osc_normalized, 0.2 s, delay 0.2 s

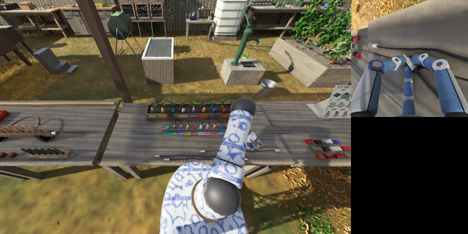R 384 -437 15, -37 -60 -71, 37 60 -71, 15, tips 0 -17 147, 15 4 146, -14 4 145. Base. Head 0 51. Camera 16 152 825, 63 0 -78, 0 -100 0

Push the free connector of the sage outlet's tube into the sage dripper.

[0.000, 0.000, 0.000, 0.000, 0.000, 0.000, 0.64, 0.000, -0.124, 0.007, -0.063, -0.037, -0.069, 0.062, -0.037, -0.063, 0.000, 0.000, 0.000, 0.000, 0.000]
